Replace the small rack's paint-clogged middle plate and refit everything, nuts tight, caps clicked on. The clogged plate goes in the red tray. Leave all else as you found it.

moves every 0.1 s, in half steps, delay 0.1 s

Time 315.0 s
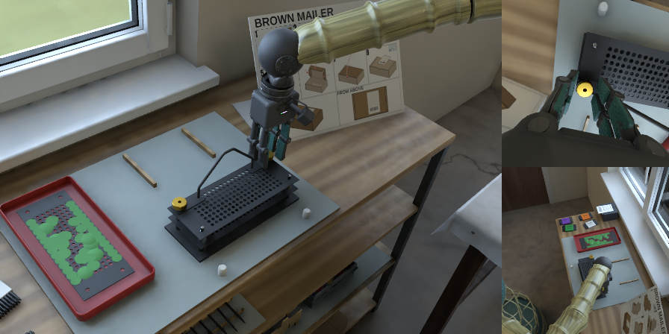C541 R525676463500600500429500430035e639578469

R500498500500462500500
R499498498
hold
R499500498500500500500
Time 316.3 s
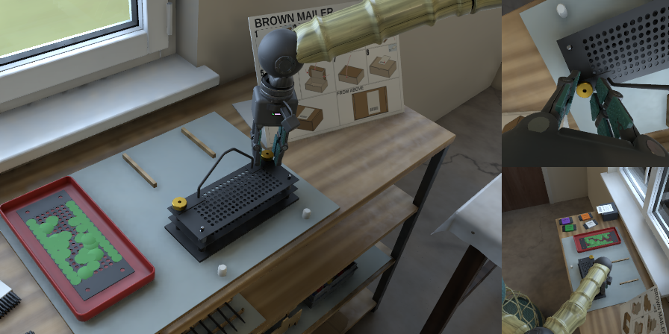C541 R526676463500600500400500497025e637570465

R500498500500604500500
R500498500500606500500e479460475
R499498498500608500500
R499498498500610500500e474456469
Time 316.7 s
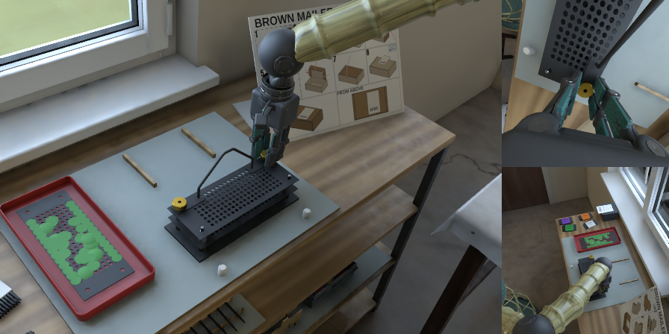C541 R526676463499600500429500570024e632561460

R499498498500610500500
R499498498499610498500e467452464
R499498498499610498500
R499498498499610498500e458452457
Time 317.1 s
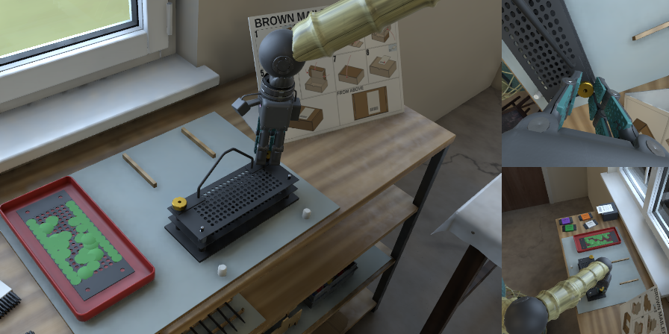C541 R526676463499600500504500600024e626551453

R499498498499610498500
R499498498499610498500e451452447
R499498498499610498500
R499498498500608500500e443458442
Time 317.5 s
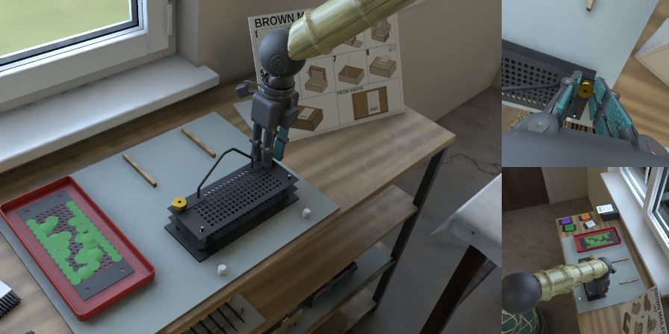C541 R526676463499600500577501564024e616540442

R499498498500608500500
R499498498499610498500e438464436
R499498498499610498500
R499498498499610498500e436474437
